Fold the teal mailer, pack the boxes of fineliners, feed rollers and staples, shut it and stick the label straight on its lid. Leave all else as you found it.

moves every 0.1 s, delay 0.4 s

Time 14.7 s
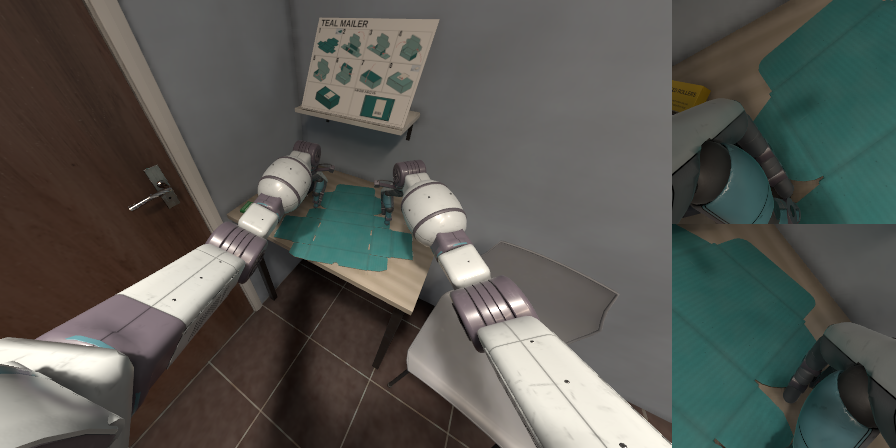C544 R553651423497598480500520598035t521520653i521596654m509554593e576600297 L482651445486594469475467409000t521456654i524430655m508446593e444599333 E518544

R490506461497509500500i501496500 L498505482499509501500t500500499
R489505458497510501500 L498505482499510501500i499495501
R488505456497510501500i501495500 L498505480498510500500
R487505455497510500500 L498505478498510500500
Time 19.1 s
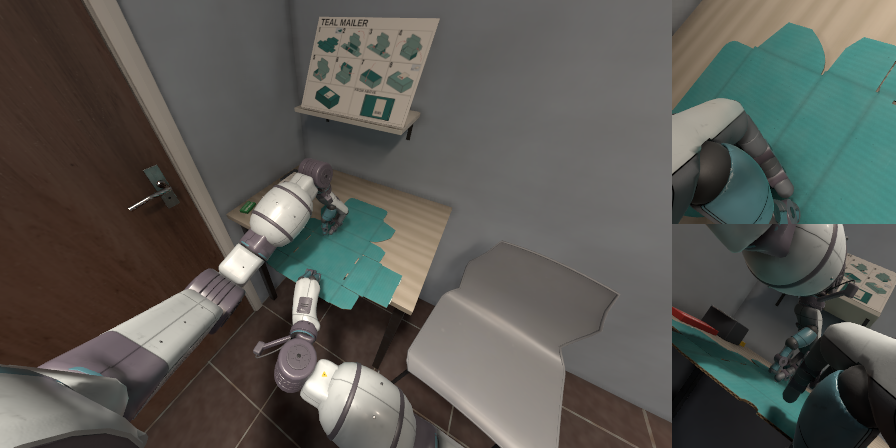C544 R484655343510573567510432573035t521520653i522596655m509554593e578648233 L496650400469593480421463450000t522456653i524430655m508445593e429620314 E518544

L498510499i498489503
Li498487503
Li498486503
hold
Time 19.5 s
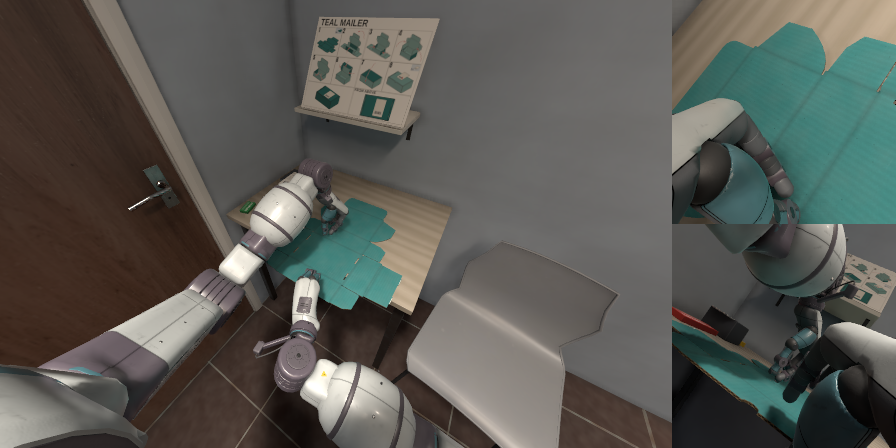C544 R484655343510573567510432573035t521520653i522596655m509554593e578648233 L496651401469593480421463450000t522456653i525431653m508445593e429620314 E518544

Li497484504
Li497484504e493498501
Li497483504e482490505
Li497482504e475484509
Le473480511
L498510500i497481504e473479511
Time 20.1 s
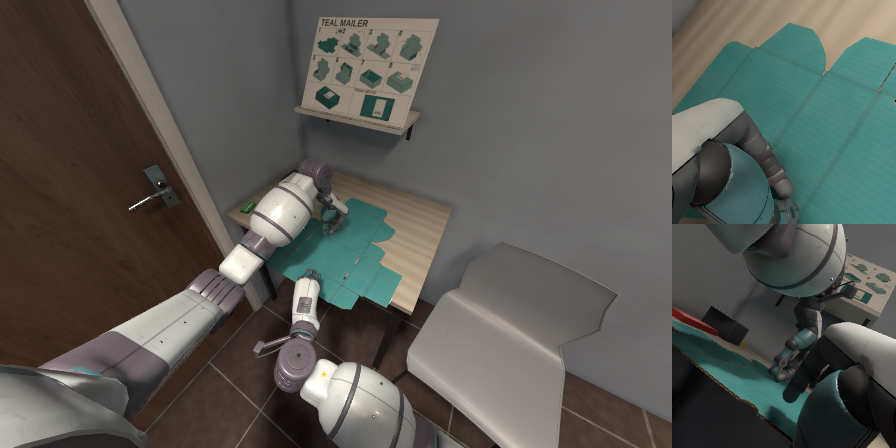C544 R484655343510573567510432573035t521520653i522596655m509554593e578648233 L496651401470593480421464450000t522456653i525431654m508445593e429620314 E518544

Le475477511
Li497480503e477477511
L497510500i497479503e479477510
Le486485506
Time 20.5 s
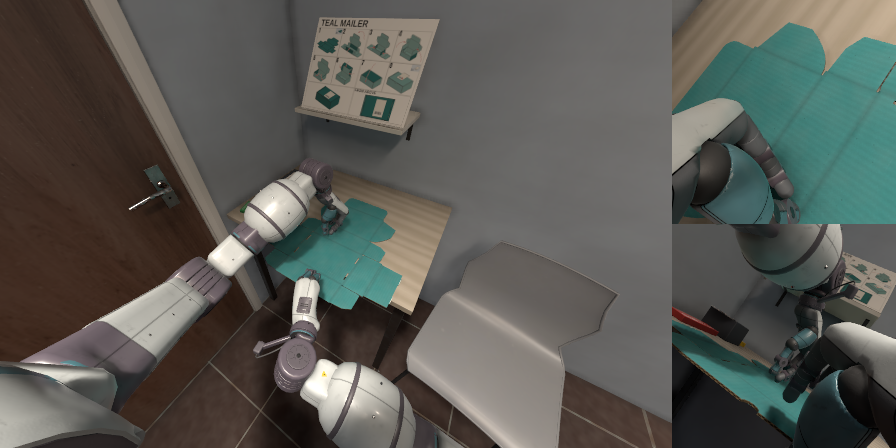C544 R484655343510573567510432573035t521520653i522596655m509554593e578648233 L496651401469593480421463451000t522456653i525431654m508445593e419612319 E518544

L497510500500499501500i497478504
Li496479504
Li496479504
Li496478504
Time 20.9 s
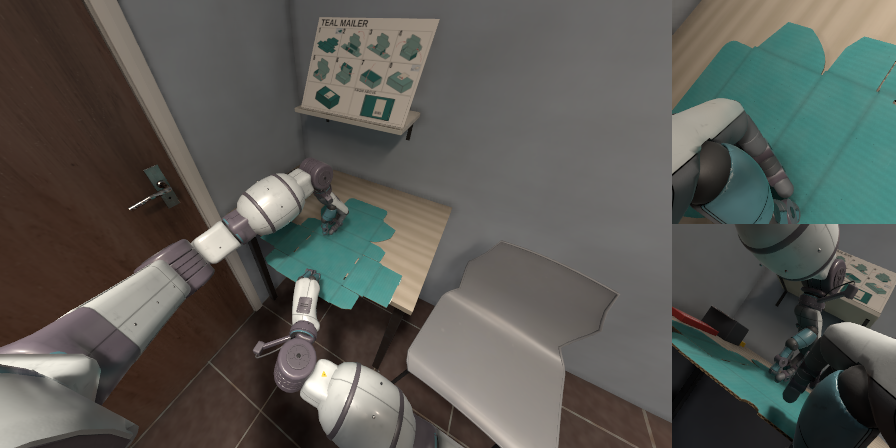C544 R484655343510573567510432573035t521520653i522596655m509554593e578648233 L496651400469593480421463451000t522456653i525430654m508445593e411602323 E518544

hold
R503498507
R507494514499499501500 Li496477503
R510483514498499501500
R511472508496499501500e508494512 Li496477503
R511463503495500500500e507494513 Li496476503
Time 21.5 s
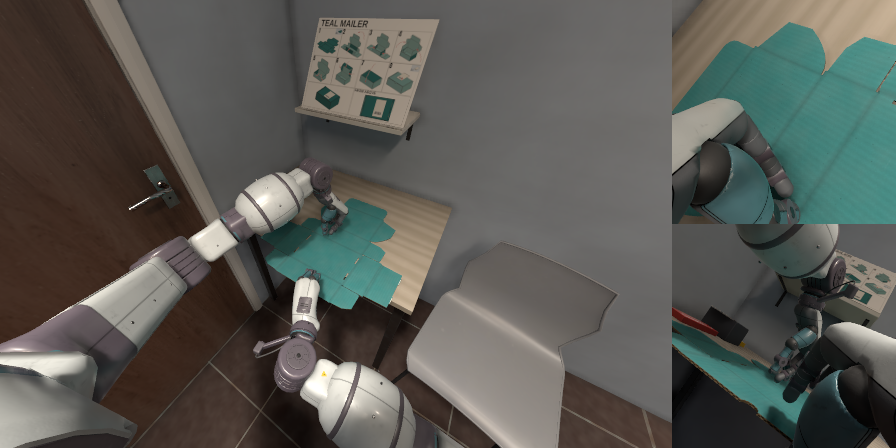C544 R484655343510573567510432573035t521520653i522596655m509554593e578648233 L496651400469593480421463450000t522456653i524430655m508445593e411602324 E518544

R513460503495500500500e506493514 L498511501
R515461504495500501500e506493514
R517462507495500501500t499501501e506492516 Li496476504
R519463510495500500500e506491519
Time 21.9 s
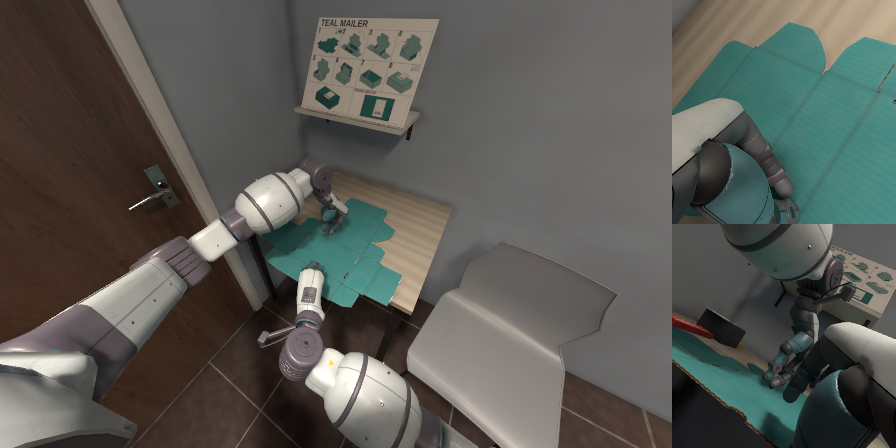C544 R487648346508575566510434574035t522519653i522596655m509554593e580646236 L496651400469593480421463450000t522456653i524430654m508445593e411602323 E518544

R520464513495500500500t499503500e506489521
R520466517495500500500e506488523 Li496475503
R519468520495500501500e504487524
R513479515496500501500e502490518 Li496475503
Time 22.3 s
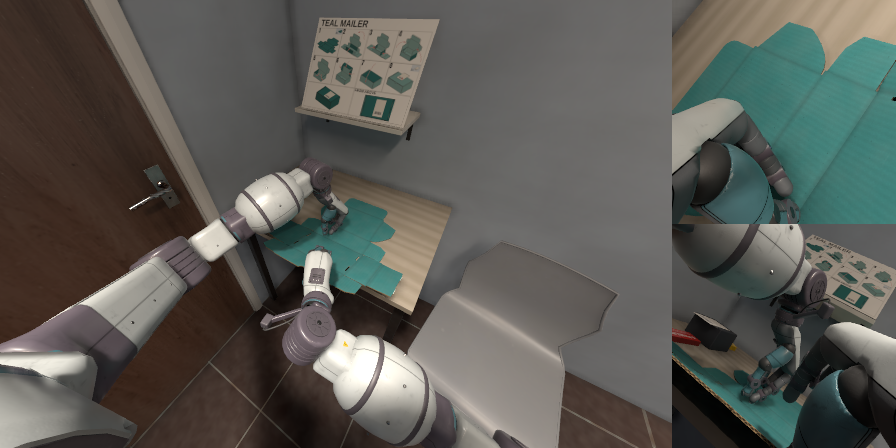C544 R493632347507579561511439579036t522518653i522596655m509554593e583643242 L496651400469593480421463450000t522456653i524429654m508445593e411602324 E518544

R505492507
R494514494501500499500t498502500 Li496474503
R485530484504501499500e497512477
R484541473505501499500e500516465
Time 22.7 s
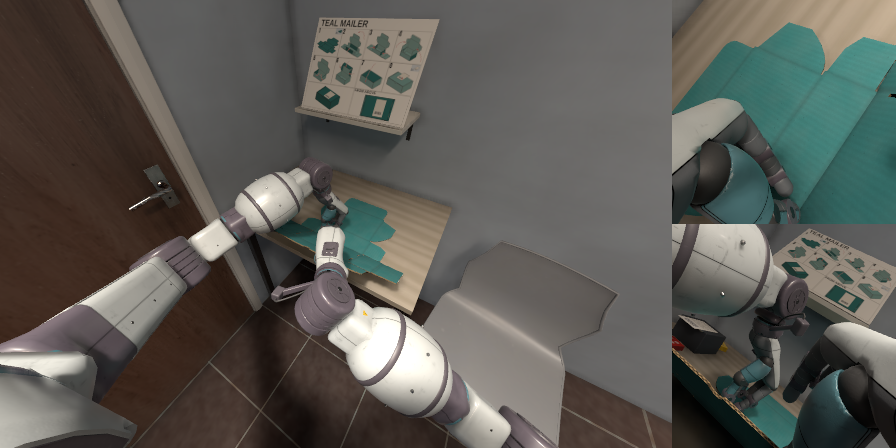C544 R500618353507583555511444582035t522520654i522596655m509554593e585638251 L496651401469593480421463450000t522456653i524429655m508445593e411602324 E518544

R489540468506500499500t499502499e506514460
R498529460504500499500t500501499e512512460
R505513456502500500500e514508463
R522497463496502502500e518503472
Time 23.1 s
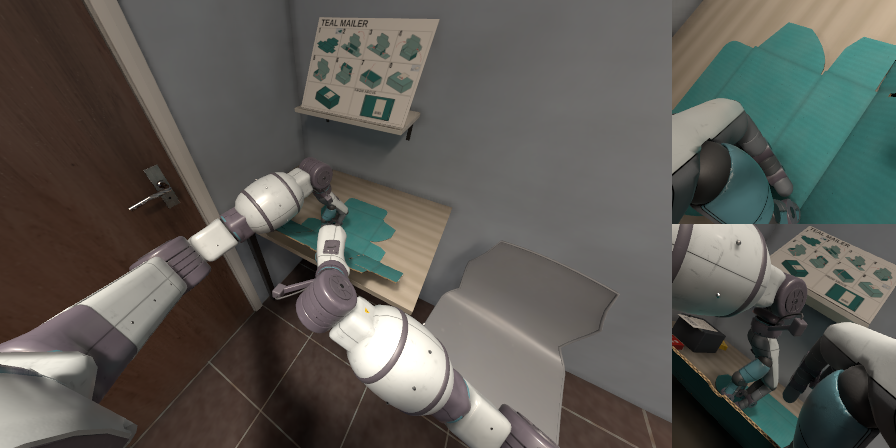C544 R499620351507583556511444582035t521520654i522596655m509554593e585640249 L496651400469593480421463450000t522456653i524428654m508445593e411602324 E518544

R539486477491504505500t501499501e521497483
R544483490489505506500t501498501e519494493 Li496474504
R538486498490505505500e514494499
R531489501491505503500e510494503
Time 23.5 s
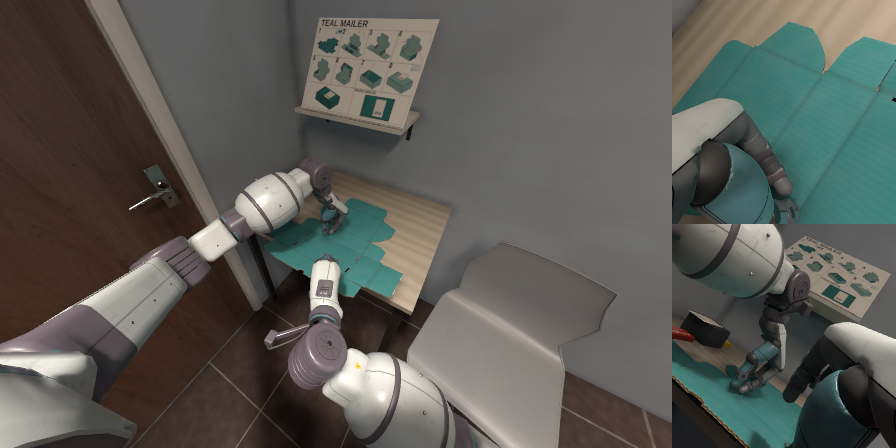C544 R497631335508579561511438578033t520522653i522596655m509554593e588644233 L496651400469593480421463450000t522456653i524428654m508445593e411602324 E518544

R529490503491504503500e509494505
R532497511488505504500e507494508
R535506523484506506500e504494514 Li495474503
R534515533482507507500e500494520
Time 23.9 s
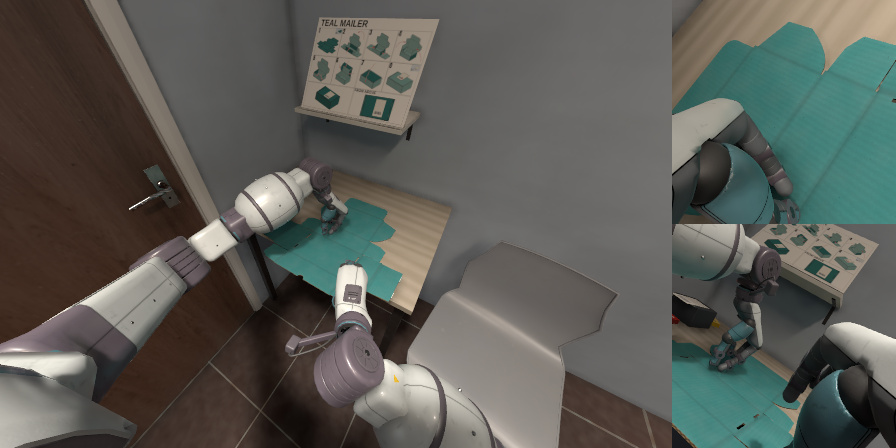C544 R514625327505587550520451585035t521520654i522596655m509554593e597642228 L496651401469593480421463450000t522456653i524429655m508445593e410602324 E518544

R530521539482507506500e496495523
R528525541482507506500e493495525
R527525541482506506500e492494526 Li495472502
R523529533485505505500e494496517
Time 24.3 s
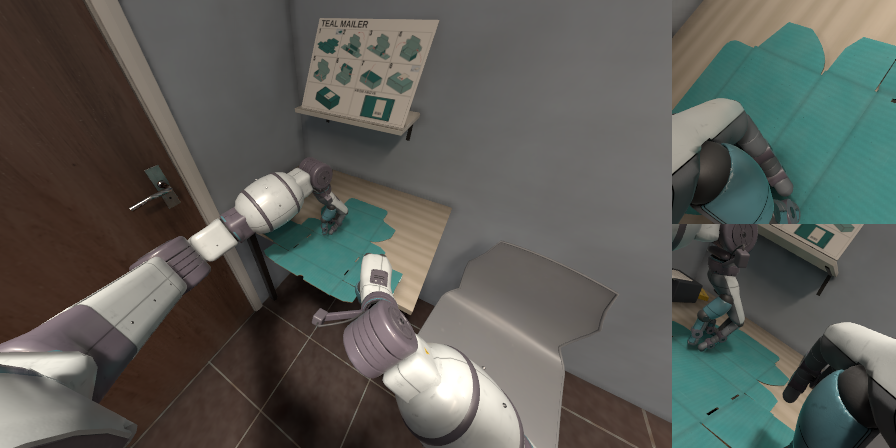C544 R525625331502593536528465589035t521520654i522596655m509554593e600640231 L496651401469593480421463450000t522456653i524428656m508445593e411602324 E518544

R515533523491504503500e496500505 Li495472501
R507534512496502501500 Li495472502
R502531505
R501526502 Li495472503
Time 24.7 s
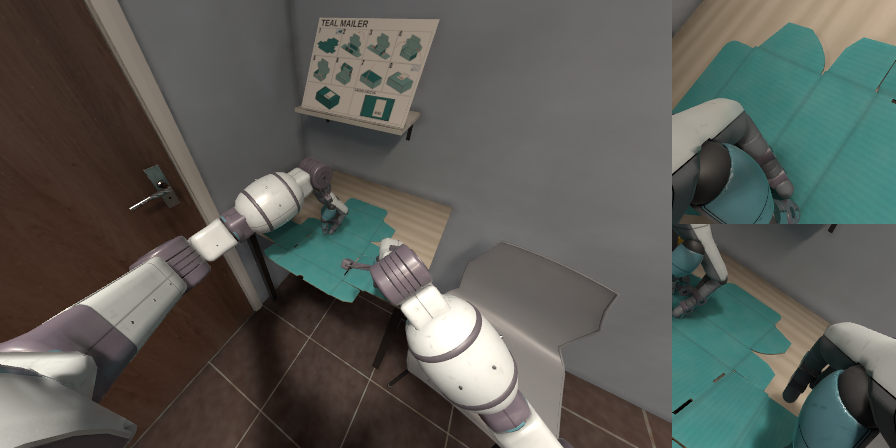C544 R537634344496599511538492592035t521520654i522596655m509554593e598638241 L496650400469593480421463450000t522456653i524429656m508445593e411602324 E518544

R500522502
R500514502
R500507502
Li495473504
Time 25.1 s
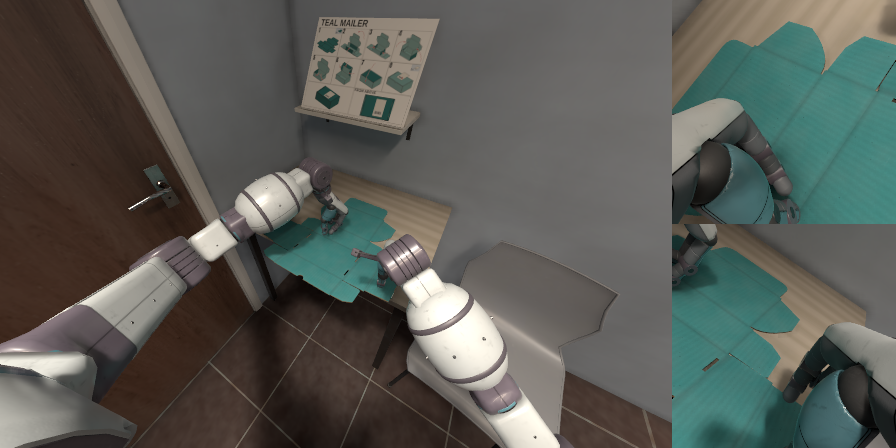C544 R540646350493600502541502591035t521520654i522596655m509554593e596639240 L496651400469593480421463451000t522456653i524428654m508445593e411602324 E518544

hold
Ri499501500
Rt500501499
R500505502 Li495474504
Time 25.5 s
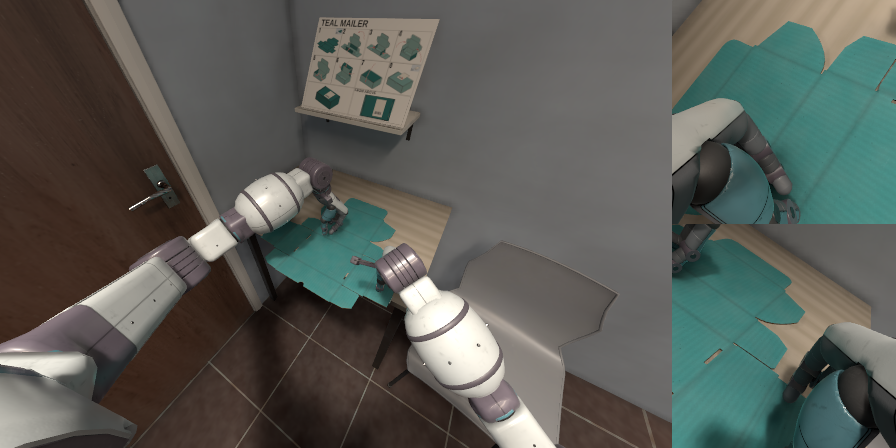C544 R540651350493600503541501591035t521519654i522595655m509554593e596640238 L496651400469593480421463451000t522456653i524427654m508445593e411602324 E518544

R501508502
R501511502
R501513501t500499501
R501516502
R501519502i500502500
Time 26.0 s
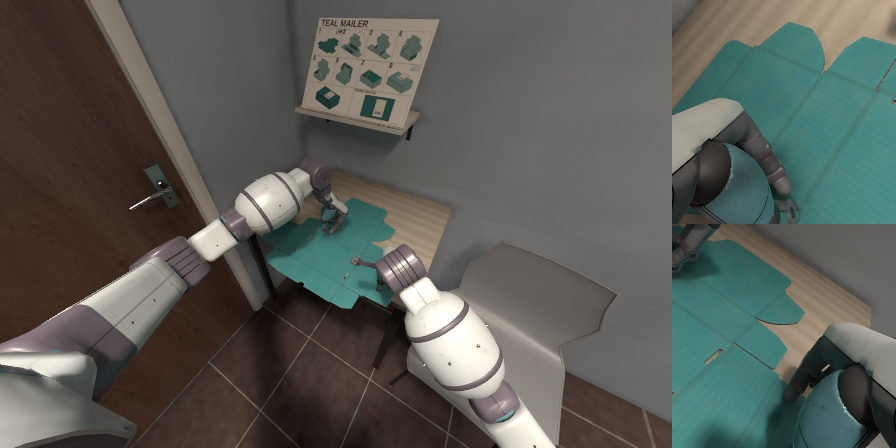C544 R540652350493600503541500591034t521520653i521596655m509554593e596640237 L496651400469593480421463451000t522456653i524428655m508445593e411602324 E518544

R501522502 Li496473501
R501523501 Li496473501
Li496474500
Li496470500
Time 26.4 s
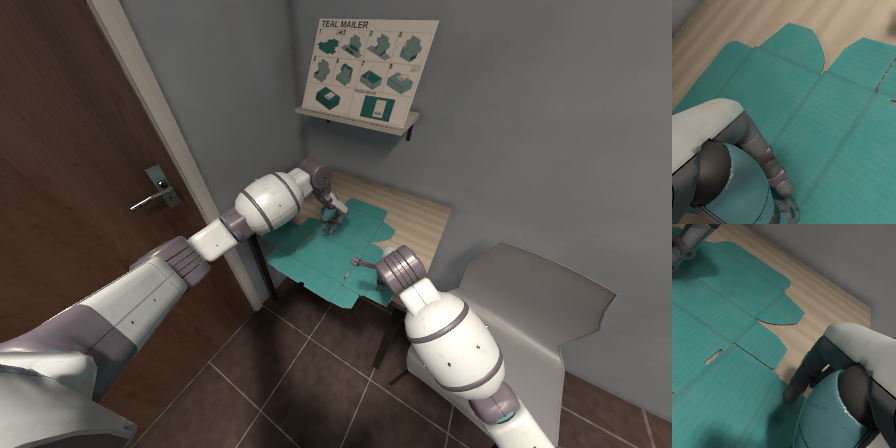C544 R541652351493600504541500591034t521521653i521595655m509554593e596640238 L496650401469593480421463450000t522456653i524428656m508445593e411602324 E518544

Rt500498501 Li496476499
R501524501
Li496479502
R501525501
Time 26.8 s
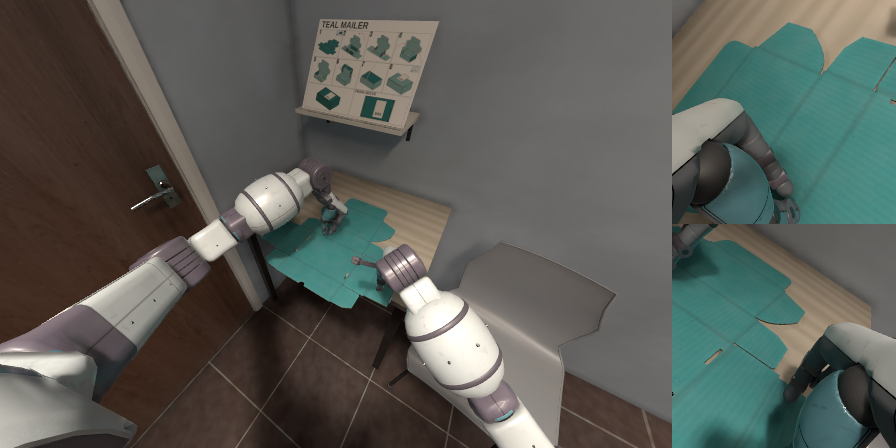C544 R541652351492600503541500591034t521521653i521596654m509554593e596640238 L496650401469593480421463450000t522456653i524428657m508445593e411602325 E518544

Rt500498500i500503501 Li496481504
hold
L501507503t500509501i495471503
Rt501498501 L501499503t500513500i495466501
Ri500504501 L501490503t500515500i494461499
L501485504t500513500i495464497
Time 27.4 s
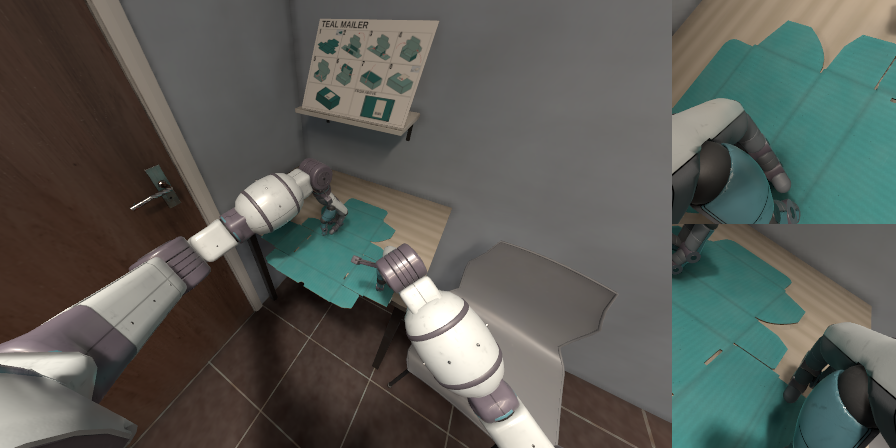C544 R541652351492600503542501591034t521520653i521595654m509554593e596640238 L496651401469593480421463450001t522456653i524425653m508445593e411602324 E518544

L502482505t500512500i497476496
L504478506500499500500t500512500i501502500
Ri500506502 L508480510500498499500t500512500i502513502
Ri500507502 L514485517501495498500t500512500i503513503
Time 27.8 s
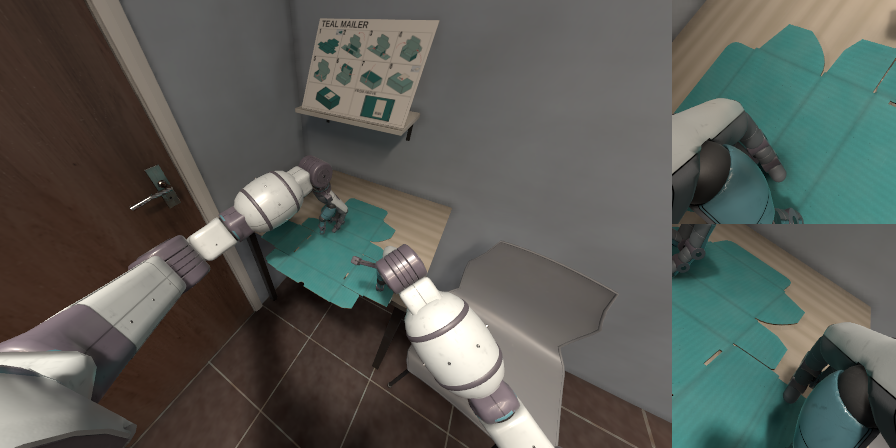C544 R541652351493600503542500591034t521520653i521595654m509554593e596640238 L496648400469593480422463450024t522467653i521401655m508445593e411602325 E518544

R500525500 L520491523502494497500t500511500i502503501
R500525500498500500500 L523497526503493497500t500511500i501495501
Rt500499501i499508500 L523500527503493497500t500511500i500491500
Ri499509500 L523502527503492497500t500510500i500492500
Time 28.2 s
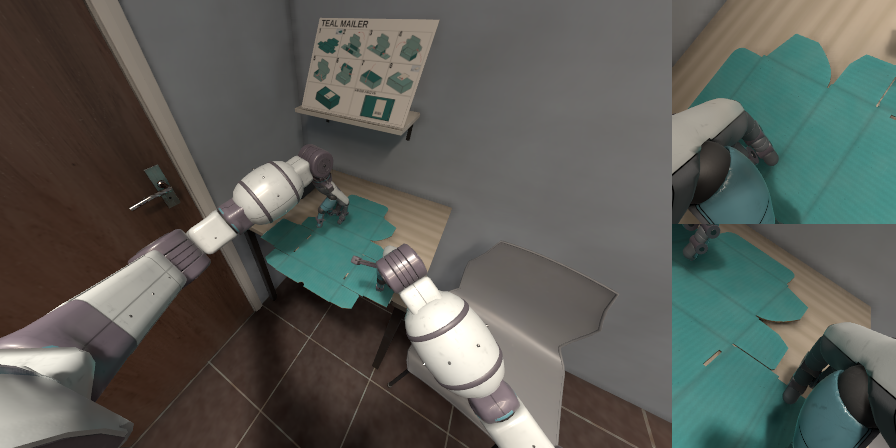C544 R541652351493600503542500591035t521519653i521594654m509554593e596640238 L497639402469593480422464449045t522482653i520388653m508445593e412599327 E518544

Rt501500501 L523502527503492497500i500495500
Ri500509500 L524502527504493497500
Rt501499500i500510500 L524502527504493497500e521494508
L523503527504492497500
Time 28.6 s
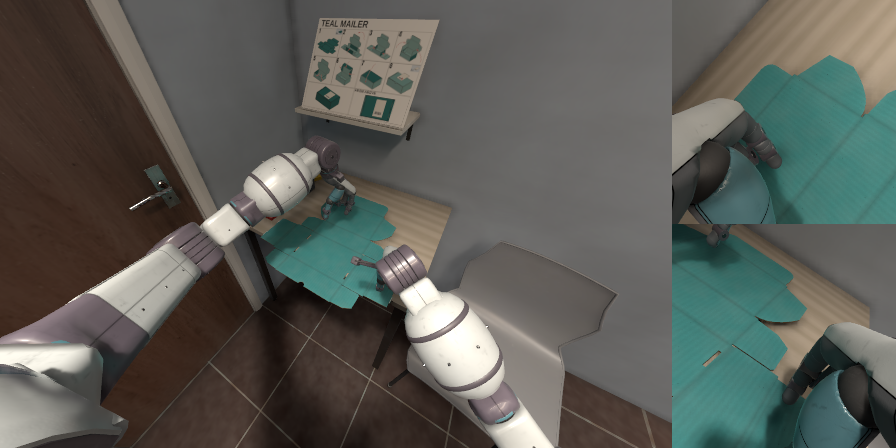C544 R541652351493600504542499591034t521519653i522593655m509554593e596640237 L505635411475595481426469441059t521496653i521387655m508445593e420597331 E518544

L523501528504492497500
L523502527504493497500
L524502527504493497500
Ri499510501 L524503527503492497500
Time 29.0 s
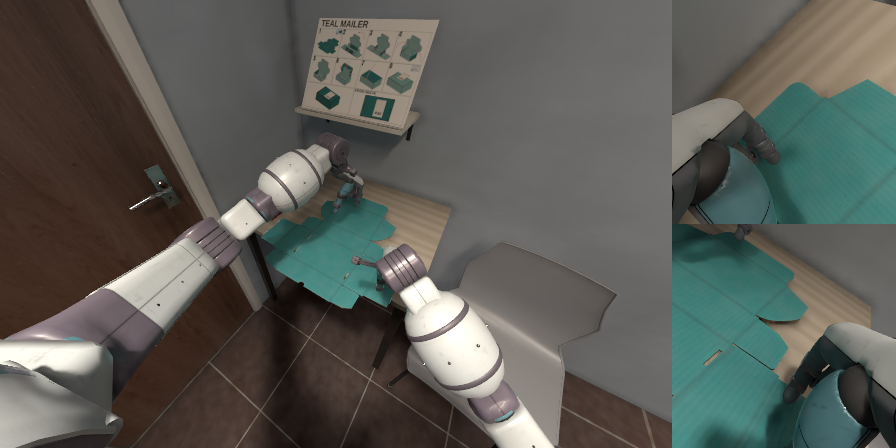C544 R541652350492600503542501591034t521520654i521595654m509554593e596640238 L515635420481597483431474432068t521502653i521382655m508445593e430595334 E518544

L523503527504492497500
L524502527504492496500
Ri500511501 L519503522503494497500
L511503514
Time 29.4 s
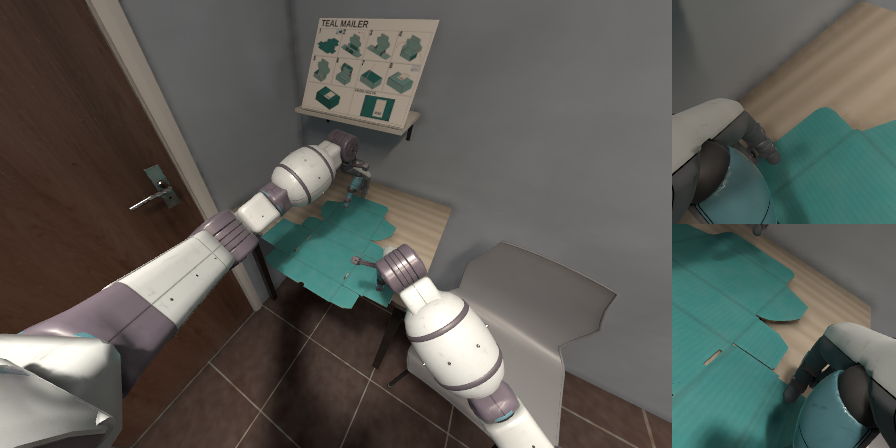C544 R541652350492600503542500591034t521520653i521595654m509554593e596640238 L524634431487598485438481424068t521502653i521382655m508445593e440593337 E518544

Rt502498501
L500505503501500500500
hold
Ri500512501
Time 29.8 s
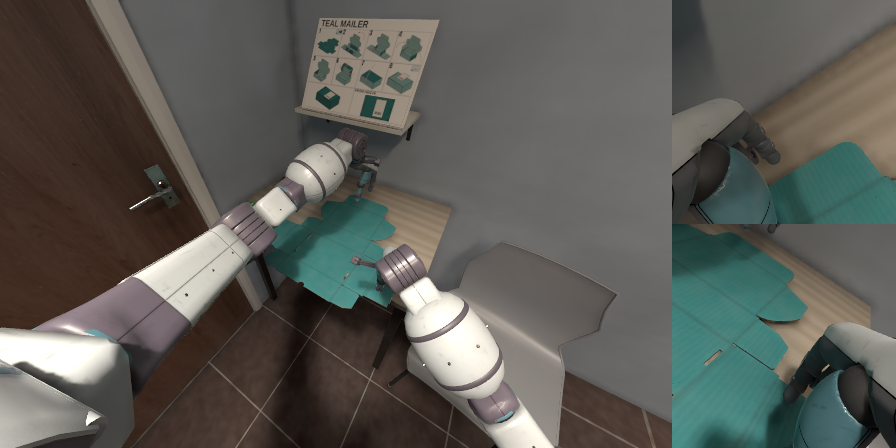C544 R540652350492600503542500591034t521520653i521595654m509554593e596640237 L534633440493599488446486417068t521502653i521382655m508445593e451589339 E518544

L502511505
L503525507
Ri499512501 L504537507
L503541505
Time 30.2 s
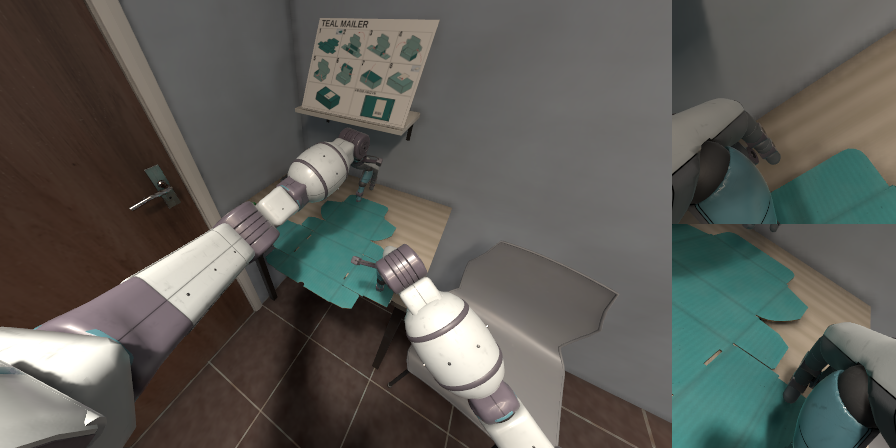C544 R541652350492600503542500591034t521520653i521595654m509554593e596640237 L534633441494599490446488416068t521502653i521382655m508445593e451589339 E518544

L499535501
L494525494
Ri499513500 L490509487e477513493
L488489485e471507496
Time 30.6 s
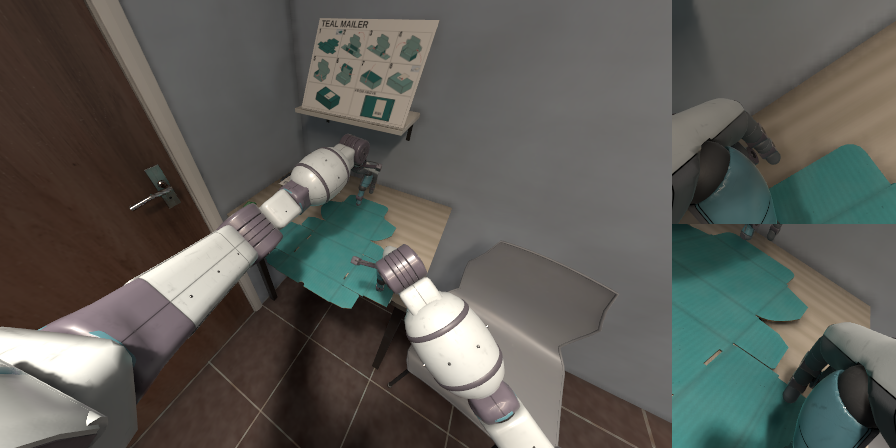C544 R541652350492600503542500591034t521521653i522595655m509554593e596640238 L535640442494599490446488417068t521502653i521382655m508445593e454591338 E518544

Rt502497500i499514500 L489472485
L491461486499500500500i501509502
L490455485499501500500i502515503
Rt503498501i499515501 L488453483499503500500i502519504
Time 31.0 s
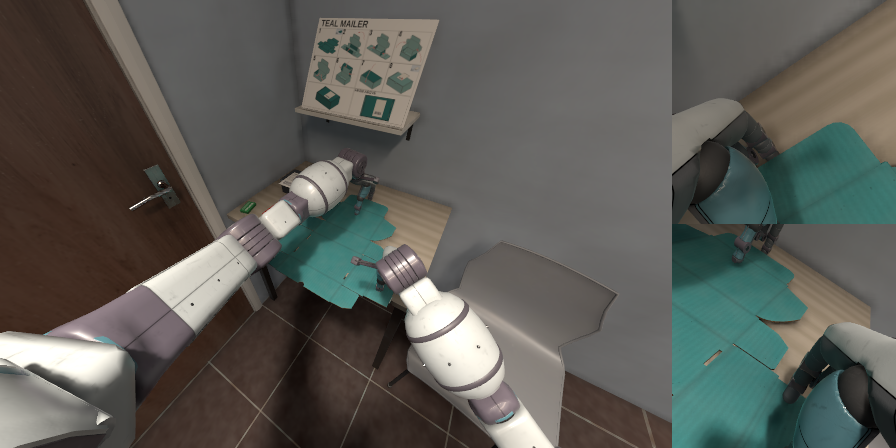C544 R540652350492600503542500591034t521520653i521595655m509554593e596640237 L533649439494599490446488416070t521502653i521379654m508445593e451596335 E518544

L483458483498506501500i502520504
L478465488498512501500i502518504
Ri498515500 L474471492497518501500i502518504
Rt504497501i498515500 L472475494496520502500e476482505
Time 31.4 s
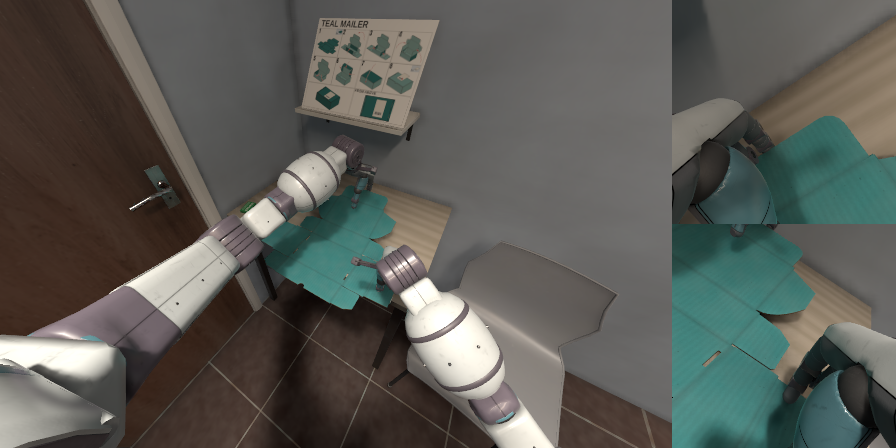C544 R540652351492600504541500591035t520519653i522594654m509554593e596640237 L529633433495600492447490416074t521502653i520371652m508445593e440595335 E518544

L472476493496520502500i501513502
Ri497515500 L472477492497520502500
L472477492498520502500i500505500
Rt506496501i496515499 L472478492498520502500i499500500
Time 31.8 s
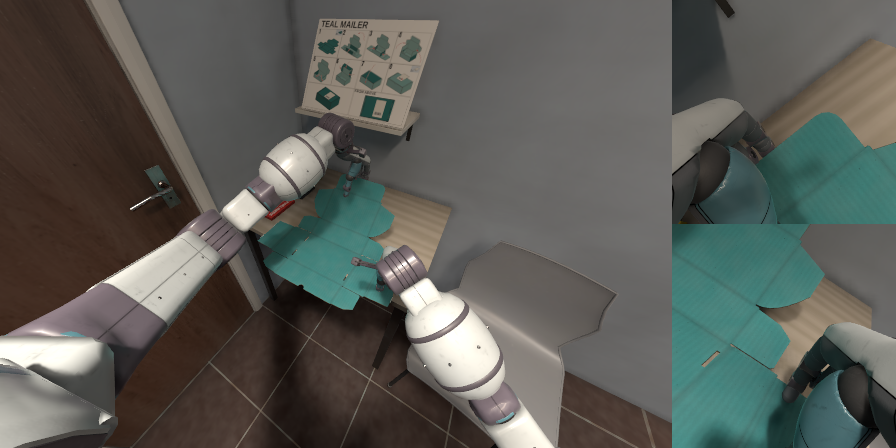C544 R540652351492600504541500591034t520521653i522595655m509554593e596640237 L521616427493600493435491425068t521502653i522382654m508445593e430592336 E518544

L473481491497520502500i500497500
Rt507495501i496515499 L473482491498519501500i500495499
Rt505498501i498509500 L473484490498519501500i500495499
Rt503506500i500496500m500500498 L472486489498520502500i500495499
